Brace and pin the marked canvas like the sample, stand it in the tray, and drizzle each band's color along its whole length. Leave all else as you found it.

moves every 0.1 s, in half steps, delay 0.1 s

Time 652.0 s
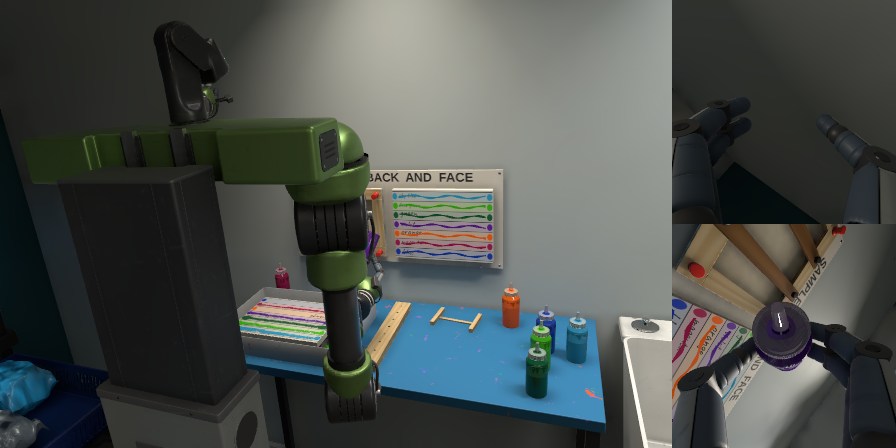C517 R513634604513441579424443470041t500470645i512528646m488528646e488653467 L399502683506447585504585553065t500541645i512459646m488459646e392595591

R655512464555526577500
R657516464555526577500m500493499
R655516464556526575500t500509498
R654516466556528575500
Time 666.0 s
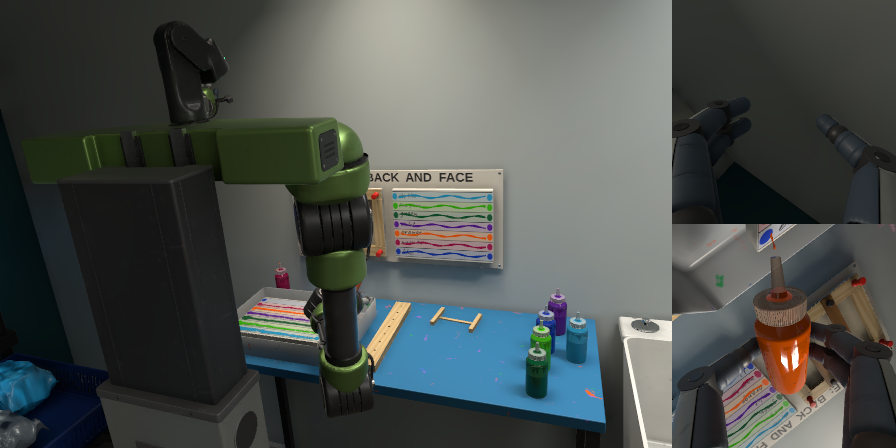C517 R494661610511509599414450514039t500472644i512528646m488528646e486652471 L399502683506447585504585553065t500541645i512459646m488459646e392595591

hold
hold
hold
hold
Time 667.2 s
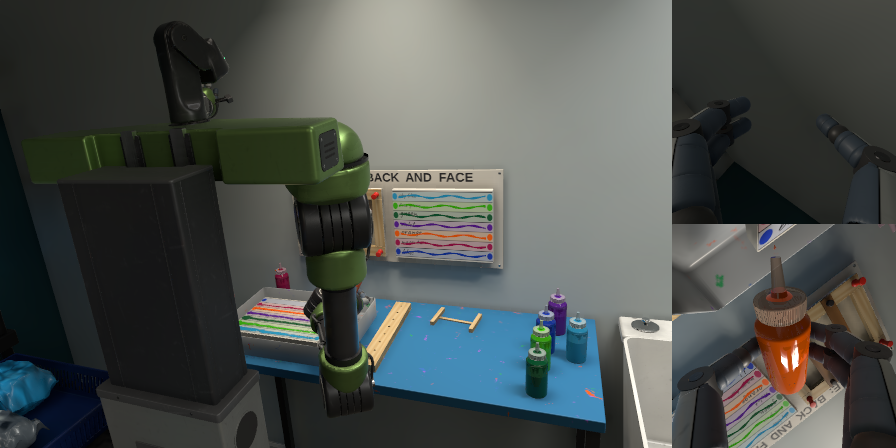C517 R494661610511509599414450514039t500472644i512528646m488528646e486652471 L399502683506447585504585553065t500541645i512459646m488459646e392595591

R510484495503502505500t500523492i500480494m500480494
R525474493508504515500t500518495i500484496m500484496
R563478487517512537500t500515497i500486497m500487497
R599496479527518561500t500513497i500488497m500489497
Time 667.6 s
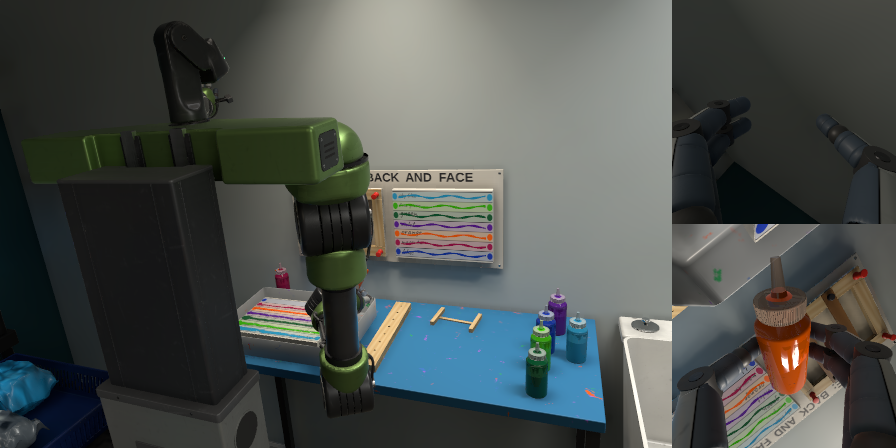C517 R498658609513506599419443514040t500471645i512528646m488528646e486652471 L399502683506447585504585553065t500541645i512459646m488459646e392595591

R628510474534524578500t500511498i500490498m500490498
R640514471537526586500t500511498m500491498
R643516473539528588500t500510498i500491498
R643516473539528588500i500492498m500492498
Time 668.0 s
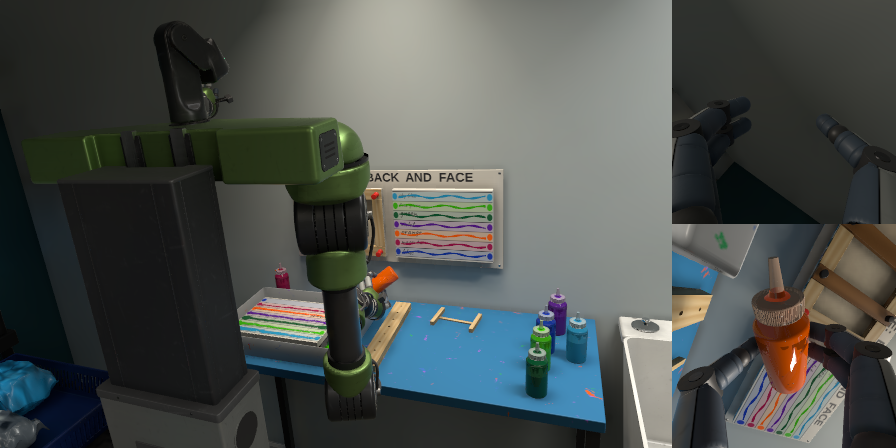C517 R520660605526496596456411508041t500470645i512528646m488528646e489653467 L399502683506447585503585553065t500541645i512459646m488459646e392595591

R643516473539528588500t500510498m500493498
R641514472539528588500i500493498
R643512473539526588500t500509498
R643512473540526591500m500494499
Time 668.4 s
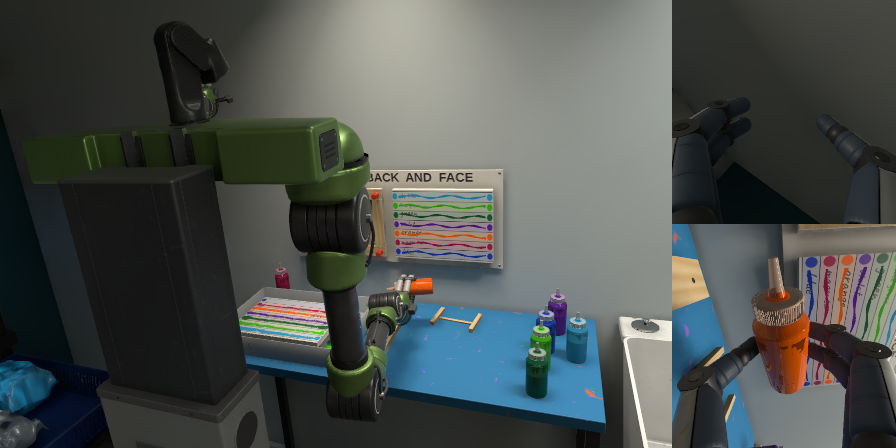C517 R545663601545493589506401489041t500470645i512528646m488528646e491652468 L399502683506447585504585553065t500541645i512459646m488459646e392595591

R643512473540526591500
R643512473538528590500
R643512473539528588500
R643512473539528588500
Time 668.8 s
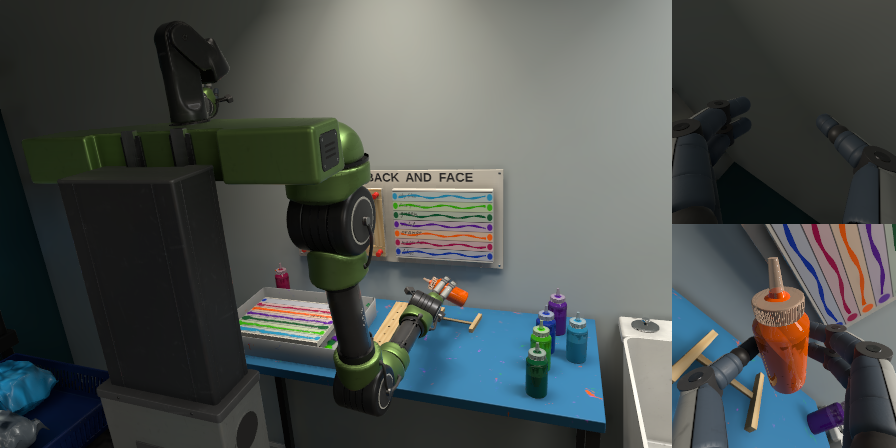C517 R570666597560502580550421464042t500470645i512528646m488528646e497651473 L399502683506447585503585553065t500541645i512459646m488459646e392595591

R643512473539528588500
R643510473539526588500
R641510474539526586500
R632514475536524583500
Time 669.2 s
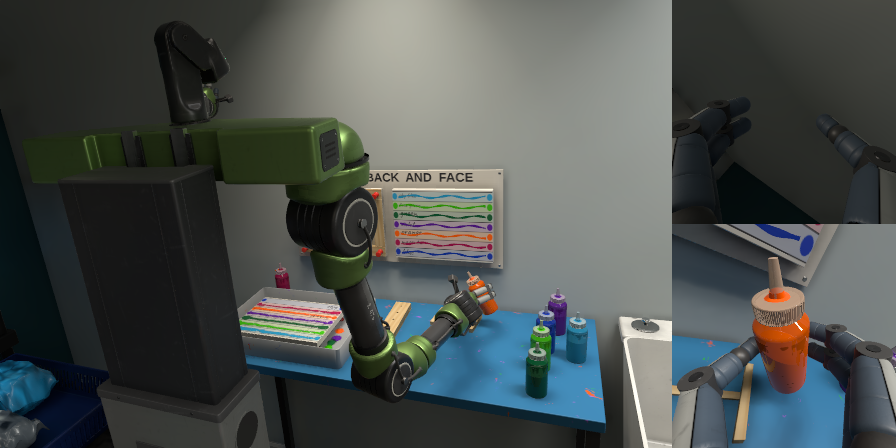C517 R594669592567518572573465441042t500470645i512528646m488528646e508648480 L399502683506447585503585553065t500541645i512459646m488459646e392595591

R604526479530520564500
R570538485519514544500
R535546490510508522500
R514544496
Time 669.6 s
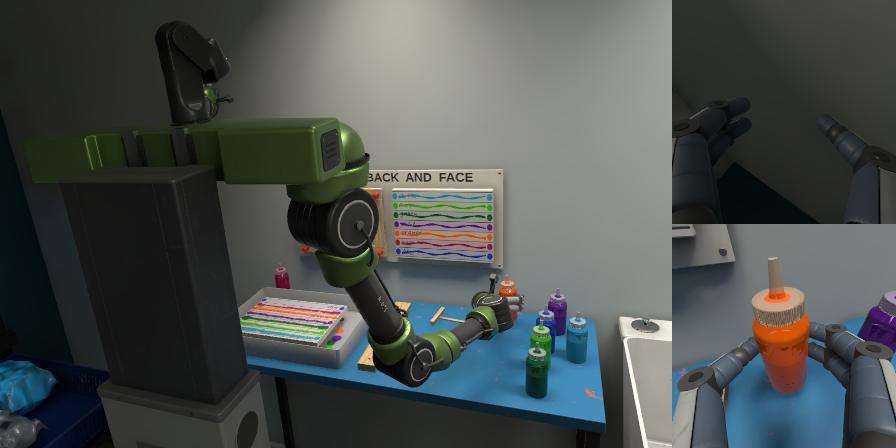C517 R609675590566529569573497431042t500470645i512529646m488528646e518644484 L399502683506447585503585553065t500541645i512459646m488459646e392595591

R503530499
hold
R496502499500500500500
R497500497
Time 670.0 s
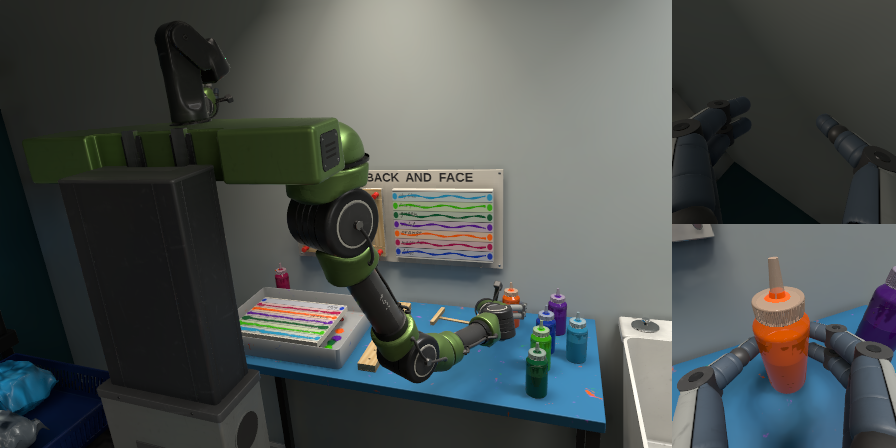C517 R609679590567529569572498431042t500470645i512529646m488529646e519644485 L399502683506447585503585553065t500541645i512459646m488459646e392595591

hold
hold
Rt500504499i500497499m500497499 L499482497t500495500i500505500m500505500
Rt500499500i500499500m500499500 L499460497
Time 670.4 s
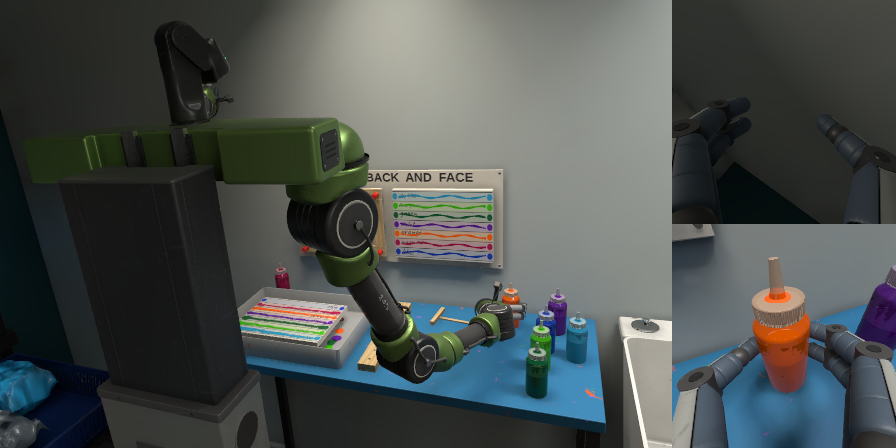C517 R609679590567529568572498431042t500470645i512529646m488529646e519644485 L399502683506447585503585553064t500541645i512460646m488460646e392594591

Rt500498500i500501500m500501500 L499422496t500495500i500505500m500505500
R497498497t500497500i500503500m500503500 L499398496t500495500i500505500m500505500
R486494485t500497500i500504500m500504500 L499398496t500495500i500505500m500505500
R472486470500502500500t500499500i500501500m500501500 L499420496i500505500m500505500
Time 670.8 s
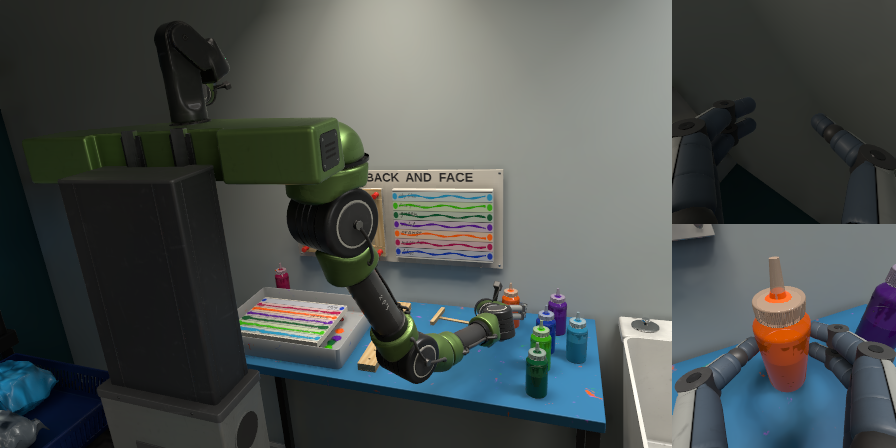C517 R609679589567530568572498431048t500467645i512532646m488532646e519644485 L399487683506447585503585553051t500535645i512466646m488466646e393582595

R453466445500512500500t500492500i500508500m500508500 L499454496t500497500i500502500m500502500
R444446427501524503500 L497478495t500499500i500502500m500502500
R457434431501542503500m500507500 Lt500497500i500502500m500502500
R482430446501554503500 Lt500500501i500501500m500501500
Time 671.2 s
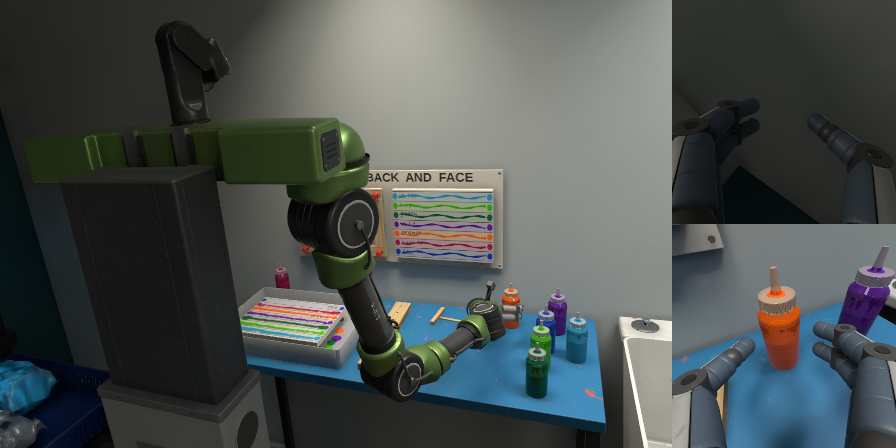C517 R601672579573531560564499423061t500460645i512539646m488538646e506650475 L399482683506447585503585553046t500532645i512469646m488469647e393577596

R502430463501562503500 Lt500500501
R509434471501562503500 Lt500501500
R510436476503560503500
R512438476503558503500
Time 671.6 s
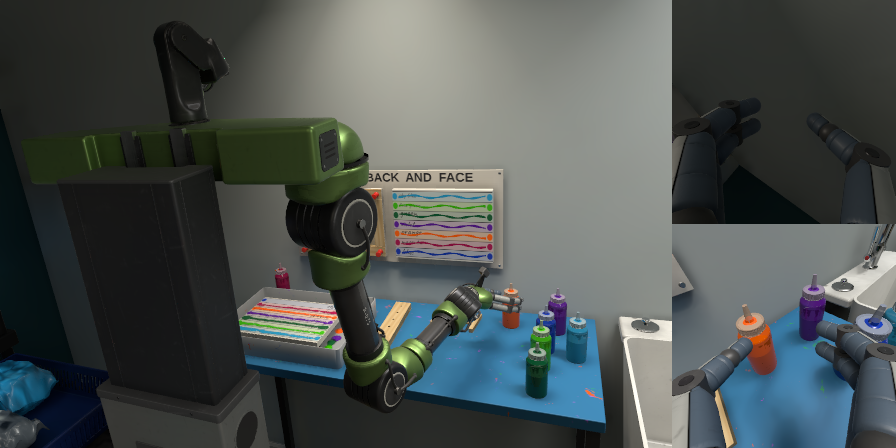C517 R602662573589532532534499406063t500459645i512540646m488539646e501651474 L399482683506447585503585553045t500532646i512469646m488469647e393577596

R512438475501560503500
R514434471501564504500
R516430469501570504500
R519422466501576504500
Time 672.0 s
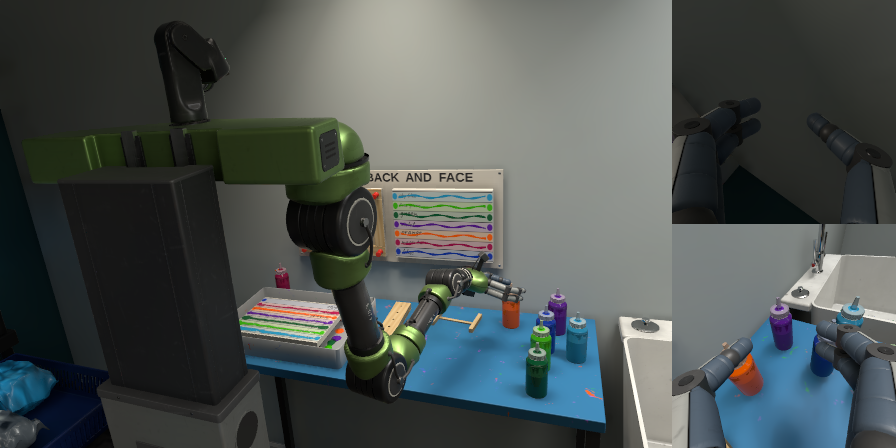C517 R604651568594535499499500400063t500459645i512540646m488539646e503649481 L399482683506447585503585553046t500532645i512469646m488469647e393577596

R522414463501584504500
R521418462501580503500
R514432469503566503500
R509458478501544503500
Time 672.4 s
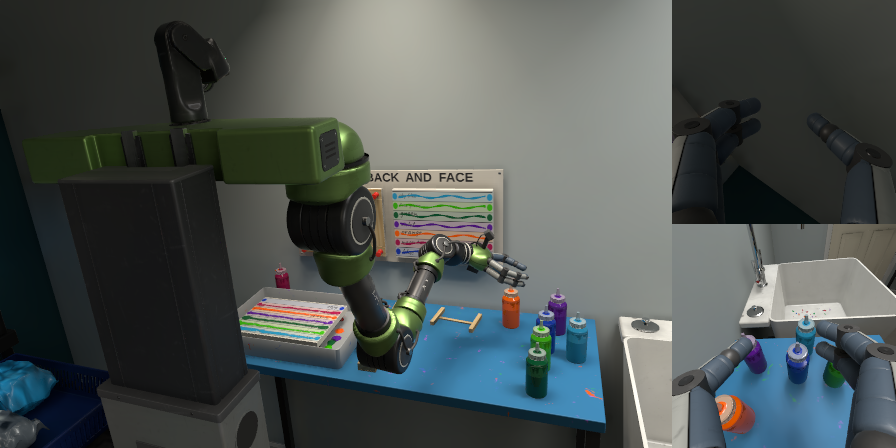C517 R607638562584537460456500410063t500459645i512540646m488540646e510642497 L399482684506447585503585553046t500532645i512469646m488469647e393577596

R504478487
hold
hold
hold
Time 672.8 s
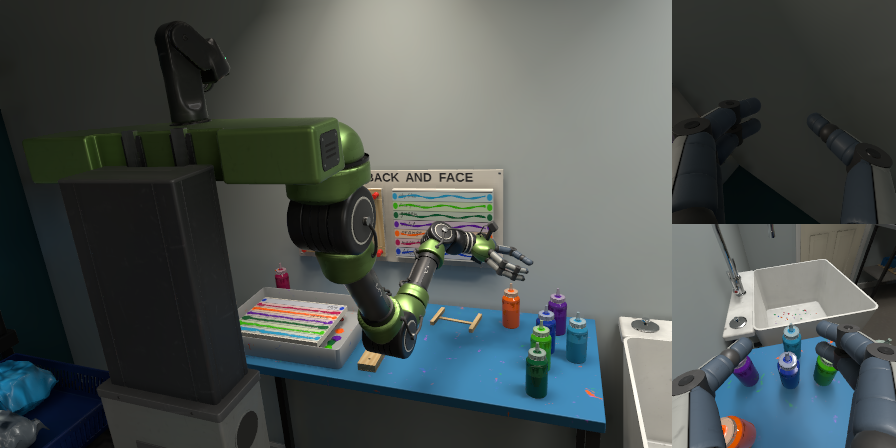C517 R608636561579537452448500415063t500459645i512540646m488540646e512640501 L399482683506447585503585553046t500532645i512469646m488469647e393577596

hold
hold
hold
L499498497
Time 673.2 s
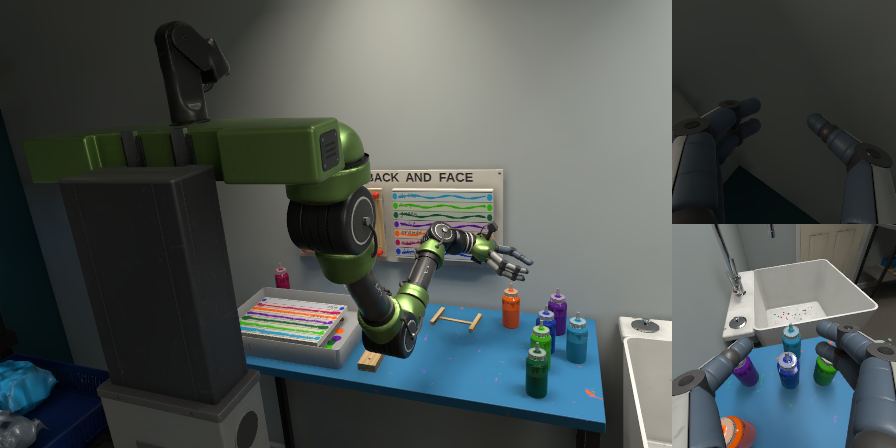C517 R608636561579537452448500415063t500459645i512540646m488540646e512640501 L399482683506447585503585553046t500532645i512469646m488469647e393577596

hold
hold
hold
R499500497 L499500496
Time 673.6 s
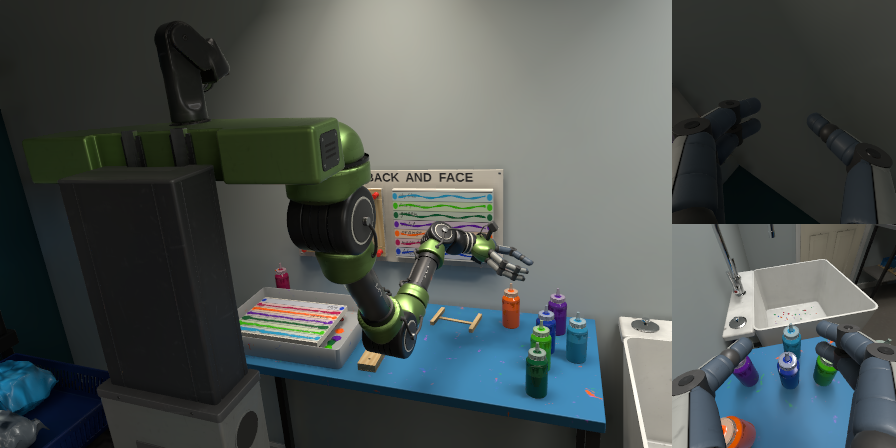C517 R608636561579537452448500415063t500459645i512540646m488540646e512640501 L399482683506447585503585553046t500532645i512469646m488469647e393577596

R499508497e501508503 L499508496e502510501
R499524497e501524503 L499522496e502524501
R501542498e501540503 L499540497e503542499
R501558498e501550503 L501556498e503558499
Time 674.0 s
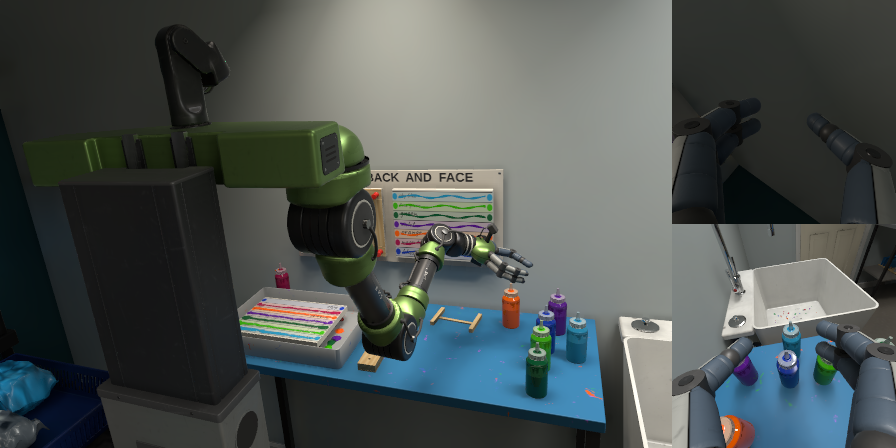C517 R608639560579537452448500415063t500459645i512540646m488540646e512643501 L399485683506447585503585553046t500532645i512469646m488469647e393580596

R501562498e499554502 L501564498e503564497
R501562498e499554502 L501562496e503564499
R499554497e501552503 L499554496e503558499
R499552497e501552503 L499550496e503554499
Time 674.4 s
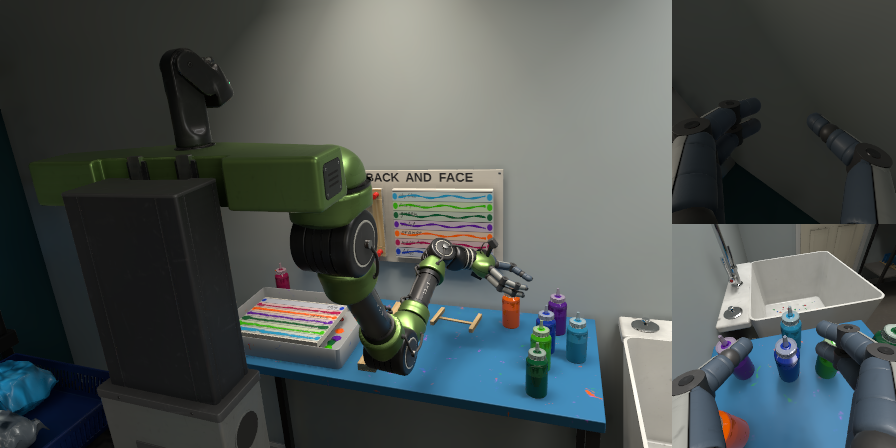C517 R608650561579537452448500415063t500459645i512540646m488540646e512652500 L399496684506447585503585553046t500532645i512469646m488469647e393591596

R499550497e501552503 L499550496e502552501
R501552498e501552503 L499552496e502554501
R501550498e503552505 L499550496e504552501
R501540498e504550506 L501540496e503542503
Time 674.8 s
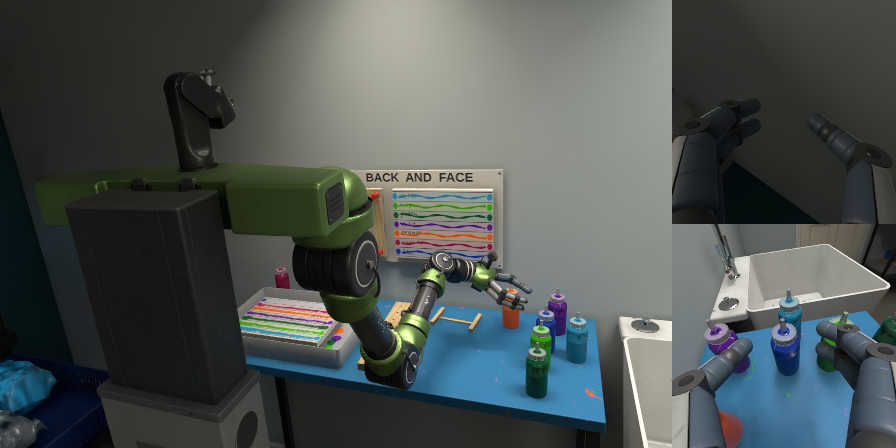C517 R608659561579537452448500415063t500459645i512540646m488540646e512661500 L399505683506447585503585553046t500532645i512469646m488469647e393600596

R501524498e503534505 L501524496
hold
L499498496
hold
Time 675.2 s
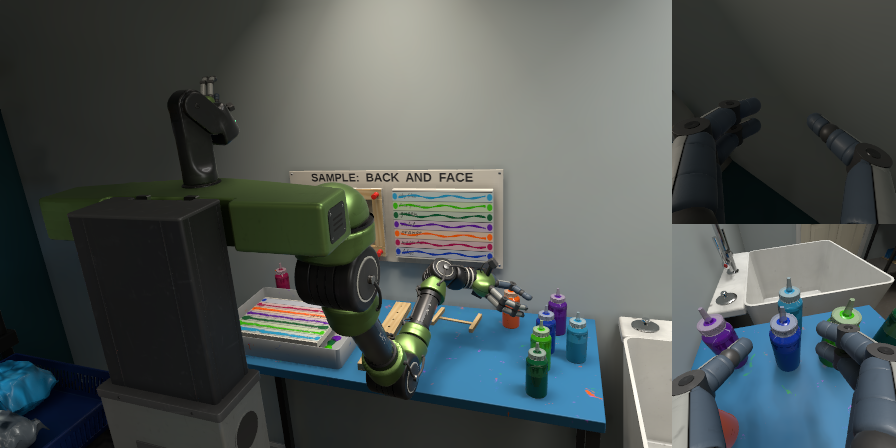C517 R608662561579537452448500415063t500459645i512540646m488540646e512666501 L399508683506447585503585553046t500532645i512469646m488469647e393603596

hold
hold
R499510497
R499522497
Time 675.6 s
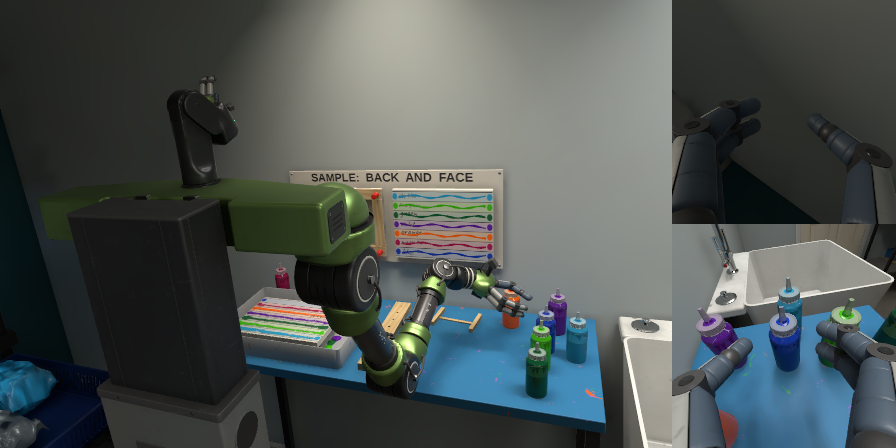C517 R608662561579537452448500415063t500459645i512540646m488540646e512666501 L399508683506447585503585553046t500532645i512469646m488469647e393603596

R499544497
R499556497
R501556498
R501544498
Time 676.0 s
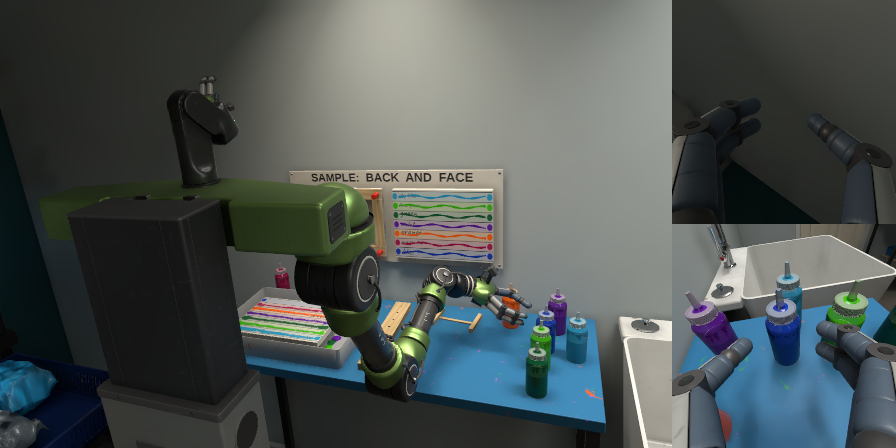C517 R608670561579537452448500415063t500459645i512540646m488540646e511667499 L399508683506447585503585553046t500532645i512469646m488469647e393603596

R501524498
R499512497
hold
hold
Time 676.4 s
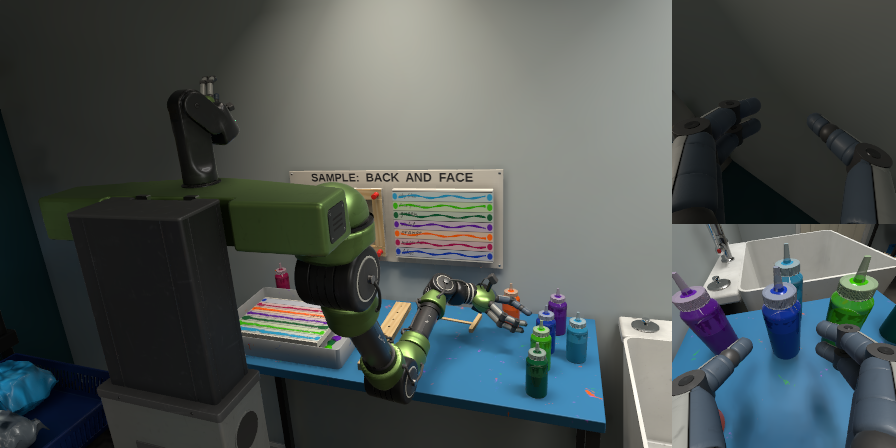C517 R608674561579537452448500415063t500459645i512540646m488540646e511667499 L399508683506447585503585553046t500532645i512469646m488469647e393603596

hold
R511504491
R525510483
R543520470
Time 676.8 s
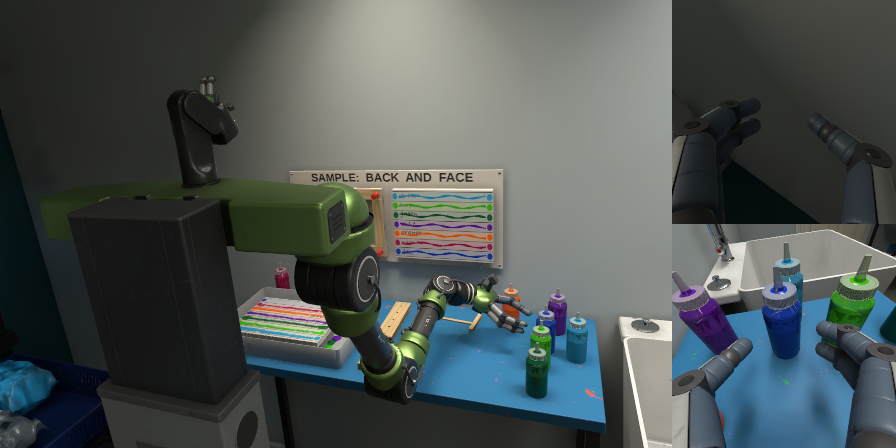C517 R609674560579537452448500415063t500459645i512540646m488540646e512667498 L399508683506447585503585553046t500532645i512469646m488469647e393603596

R552526464
R552526464
R543520470t500504500i500496500m500496500
R527512481t500512500i500488500m500488500
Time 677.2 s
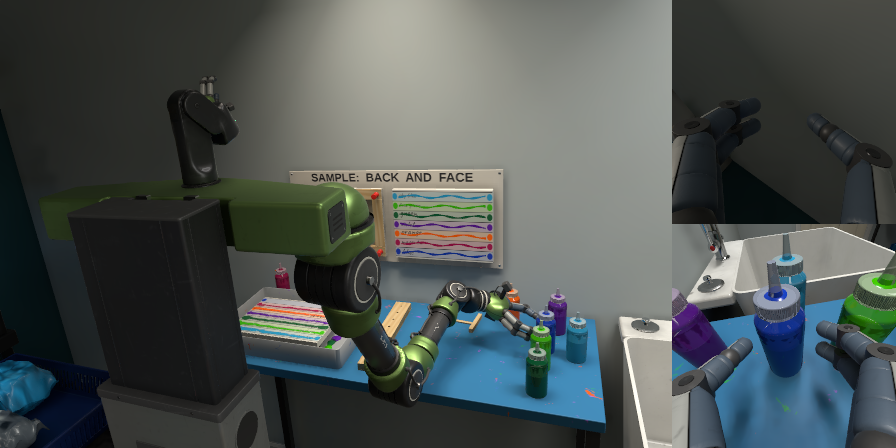C517 R617678554579537452448500415063t500460645i512539646m488539646e514667496 L399508683506447585503585553046t500532645i512469646m488469647e393603596

hold
Rt500512500i500488500m500488500
R499498497t500500499i500501500m500501500
Rt500502499i500501500m500499499
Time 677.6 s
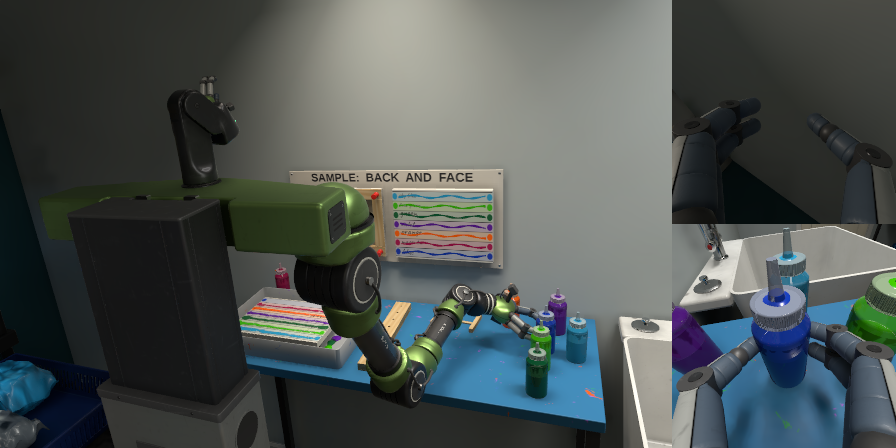C517 R619679554579537452448500415044t500469646i512529647m488530647e515667496 L399508683506447585503585553046t500532645i512469646m488469647e393603596

Rt500506498i500498499m500497499
Ri500496499m500495499
R499496497t500508499i500494499m500493499
R499480497t500508499i500494499
